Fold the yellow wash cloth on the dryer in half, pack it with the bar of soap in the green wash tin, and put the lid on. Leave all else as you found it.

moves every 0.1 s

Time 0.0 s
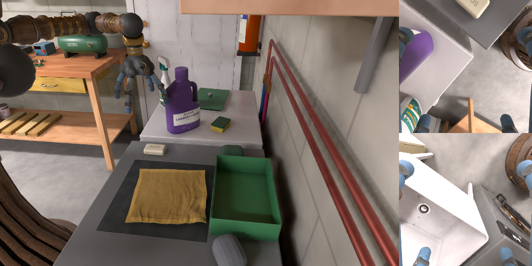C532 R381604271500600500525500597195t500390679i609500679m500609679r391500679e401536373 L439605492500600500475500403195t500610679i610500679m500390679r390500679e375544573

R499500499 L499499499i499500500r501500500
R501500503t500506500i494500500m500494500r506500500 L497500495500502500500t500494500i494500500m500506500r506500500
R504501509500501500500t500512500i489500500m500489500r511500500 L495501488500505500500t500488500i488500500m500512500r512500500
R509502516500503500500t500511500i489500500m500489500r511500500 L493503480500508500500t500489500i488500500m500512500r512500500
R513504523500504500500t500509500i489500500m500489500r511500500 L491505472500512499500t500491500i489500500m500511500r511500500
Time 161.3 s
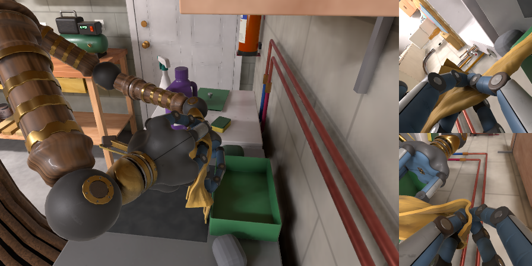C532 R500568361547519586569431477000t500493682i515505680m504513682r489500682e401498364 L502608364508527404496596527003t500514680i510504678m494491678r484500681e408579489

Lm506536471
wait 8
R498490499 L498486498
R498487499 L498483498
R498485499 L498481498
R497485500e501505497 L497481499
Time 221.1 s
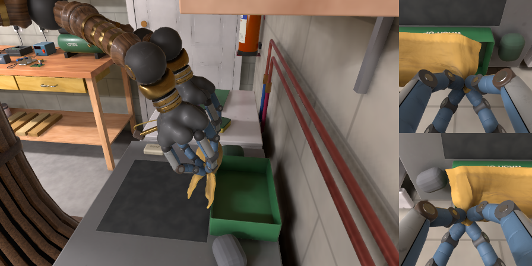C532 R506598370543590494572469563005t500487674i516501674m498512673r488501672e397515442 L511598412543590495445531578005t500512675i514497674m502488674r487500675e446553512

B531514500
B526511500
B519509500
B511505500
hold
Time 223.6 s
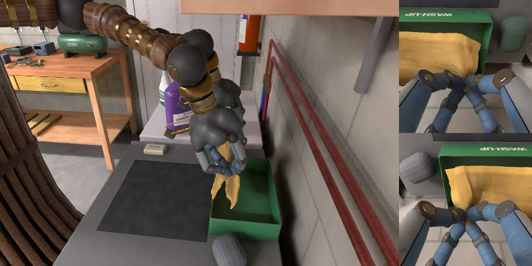C532 R521602373536593495574475562005t500487674i516500674m498512673r488501672e415517440 L526602414536593495443526578005t500512675i514497674m502488674r487500675e460553512

R504521498502500510500 L504522499502500510500
R500522499501500509500i473500482 L500523500502500509500
R495523500501500507500 L495522500501501507500e500505492
R493523501501500505500 L493522500500501504500e498507495
R499522500 L499521500500500502500e498507493
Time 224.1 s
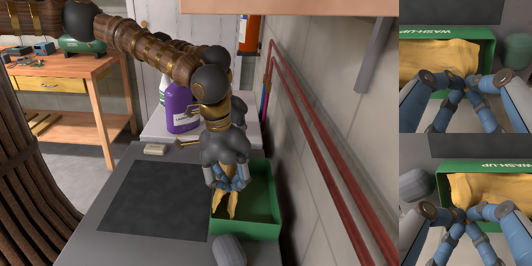C532 R521616373521598497577485562005t500487674i516500674m498512672r488501672e420522432 L526615414522598497440515579005t500512675i514497674m502488674r487500675e460556507

R508521498501500501500 L508521499500500502500
R515520496m502476483 L515520497
R519518496 L519519496
R519518496r524499483 L519517496
R519516496 L519516497
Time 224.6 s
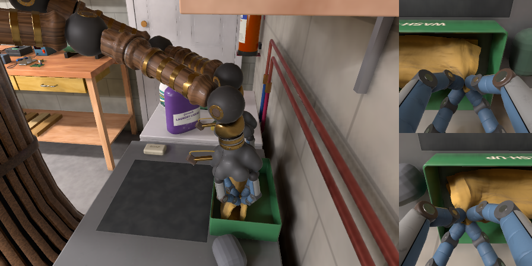C532 R529627372519598498578486561005t500487674i516500674m498511672r488501672e426529421 L534627413519598497440514579005t500512675i514497674m502488674r487500675e460558501

R519516497 L519516497
R519516497 L519516497
R517514497i473500481 L517514497
R513512497 L513511497
R506506498t500518488 L506506498
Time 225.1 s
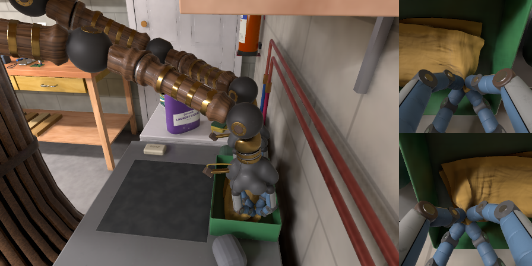C532 R540636370519598498578486561005t500487674i516500674m498511673r489501673e431536407 L545636412519598497440514579005t500512675i514497674m502488674r487500675e461558492

Rt500517488r523499483 Lt500482488i472503481m498527480r527500480
R498498500t500510493i481500488m502485490r515499490 L498498501t500489492i481503487m498518487r519500487
Rt500497500i497500498m502501500r499499500 Lt500503500i498503498m498500498r501500498
Rt500487504i509500504m502514506r486499506 Lt500513504i511503504m498487504r488500504
Rt500486504i511500504m502516506r484499506 Lt500514504i514503504m498484504r486499504
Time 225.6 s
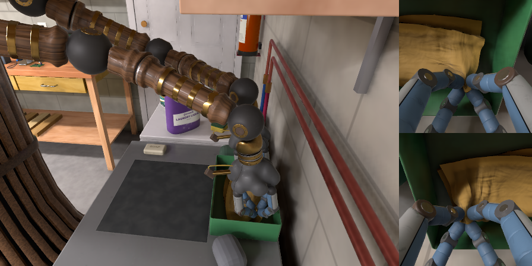C532 R540636371520598498578486562012t500482676i518500675m499514674r485501674e431536407 L545636412520598497440515579012t500517676i516499675m501486674r484501675e461558492

Rt500488504i512500505m502517507r484499506 Lt500513504i514502505m499484505r486499505
Rt500496501i506500502m500507502r494500502 Lt500504501i506500502m500493502r494500502
Ri501500500m500501500r499500500 Lm500499501
Rt500502500
Ri499500500 Lt500499500i499500500r501500500
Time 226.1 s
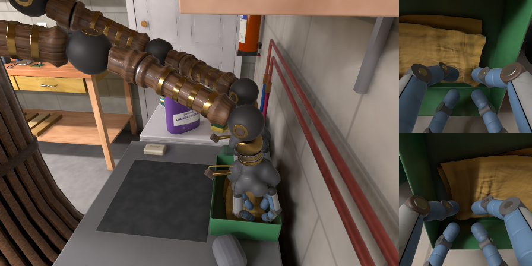C532 R540636370520598498578486562035t500473679i527500679m500527679r472500679e431536407 L545636412520598497440514579035t500528679i528500679m500473679r472500679e461558492

Rr501500500 L499499499
hold
hold
Le504494495
Le507486497
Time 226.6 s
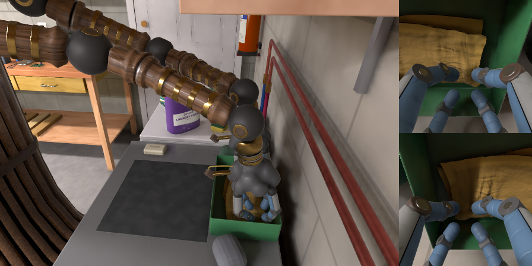C532 R540637370520598498578486562034t500473679i527500679m500527679r473500679e431536407 L545637412520598497440514579034t500527679i527500679m500473679r473500679e461558492

Le509480499
Le510478498
L499498499e510476496
L499498499500500500500e509476494
Le508476494
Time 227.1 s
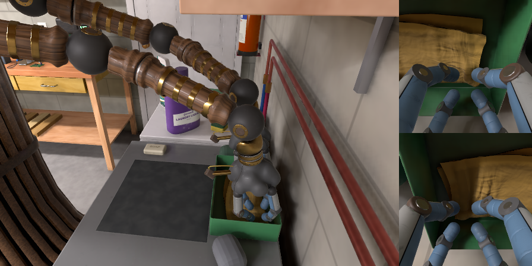C532 R540636370520598498578486562034t500473679i527500679m500527679r473500679e431536407 L545637412520598498440514579034t500527679i527500679m500473679r473500679e466545493

L498498499e508477492
Le507477491
Le506479490
hold
hold
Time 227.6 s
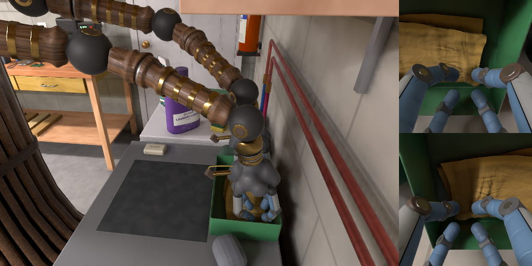C532 R540637370520598498578486562034t500473679i527500679m500527679r473500679e431536407 L545636412520598497440514579034t500527679i527500679m500473679r473500679e470533492

hold
R497489500500500503500 L497490501501500503500r499500500e501496492
R495479500500500506500 L495479501501499506500t500506500i506500500m500494500r494500500e503491490
R492469499501500509500 L493469501501499509500t500512500i512500500m500488500r488500500e503487490
R488465498502500511500 L488465502502500511500t500516500i516500500m500483500r484500500
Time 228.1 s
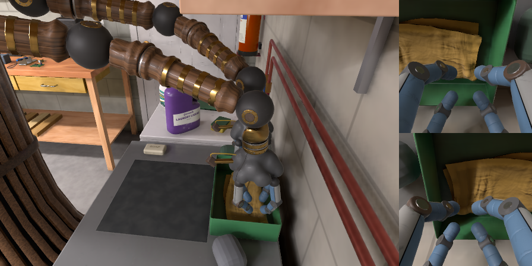C532 R538627370510600498579493562034t500473679i527500679m500527679r473500679e433532405 L543627413510599499438507578050t500535679i534500679m500466679r466500679e471529491

R478467492502500511500 L478468507502501511500t500517500i518500500m500482500r482500500
R467475486501499508500 L469477513501501508500t500517500i519500500m500481500r481500500
R459486482 L461487519501500505500t500516500i518500500m500483500r482500500e497494530
R454494479500500502500 L455495523m500488500e495495536
R451498476 L452499524500500501500e493498539
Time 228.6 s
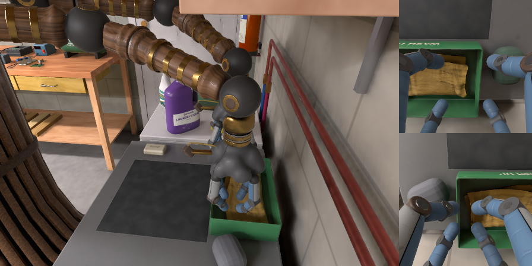C532 R518618362501600500579499562034t500474679i527500679m500527679r473500679e431524414 L524619422501600500438500579097t500559679i559500679m500442679r441500679e469523505

R451498475 L452500523e491499539
R451499474 L452500522e490500536
R451500474 L452500523e489500534
R450499474e494504509 L452500524501501501500e489499532
R450499475 L452499524e487500532
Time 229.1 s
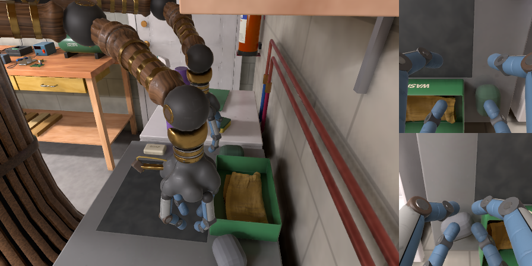C532 R492618348501600500579499562034t500474679i527500679m500527679r473500679e425523424 L498619434501600500439500579100t500559679i560500679m500440679r440500679e463520527

R451499476 L452500523e487500529
R454499477 L451502523e486499529
R462499481 L453505523e485503528
R472500485 L457509523e484507527
R483500491 L461513522e485508523
